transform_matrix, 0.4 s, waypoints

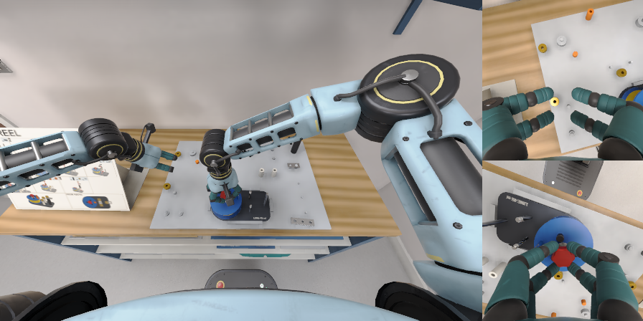R 370 54 99, 1 -1 -100, -33 94 -1, 10, tips 19 -13 130, 19 13 129, -19 15 130, -19 -12 129. L 464 266 145, 41 -11 -90, -25 -97 0, 21, tips 19 18 109, 19 -18 109, -19 -19 109, -19 19 109. Base. Head 0 52. Camera 129 2 582, 62 0 -78, 0 -100 0
right matrix: -0.944 -0.329 0.005 0.370 -0.329 0.944 -0.013 0.054 0.000 -0.014 -1.000 0.099; gripper: 0.010; thumb: 0.019 -0.013 0.130; index: 0.019 0.013 0.129; middle: -0.019 0.015 0.130; ring: -0.019 -0.012 0.129
left matrix: 0.874 -0.254 0.414 0.464 -0.230 -0.967 -0.109 0.266 0.429 0.000 -0.903 0.145; gripper: 0.021; thumb: 0.019 0.018 0.109; index: 0.019 -0.018 0.109; middle: -0.019 -0.019 0.109; ring: -0.019 0.019 0.109
base: 0.000 0.000 0.000
head: 0.001 0.899

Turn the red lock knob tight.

right matrix: -0.873 -0.488 0.006 0.370 -0.488 0.873 -0.013 0.054 0.001 -0.015 -1.000 0.099; gripper: 0.022; thumb: 0.019 -0.020 0.131; index: 0.019 0.019 0.131; middle: -0.019 0.019 0.131; ring: -0.019 -0.020 0.131
left index: 0.019 -0.019 0.109; ring: -0.019 0.018 0.109
